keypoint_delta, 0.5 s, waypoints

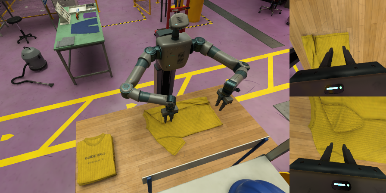R 151 1127 703, -1 100 0, 96 1 28, 40. L 577 1062 784, 0 100 0, 28 0 -96, 40. Base. Camera 1248, -3 75 66, 100 4 0

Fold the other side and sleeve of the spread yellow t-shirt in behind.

R499499501502501500502500500 L500499502500500498500501498 B548495499
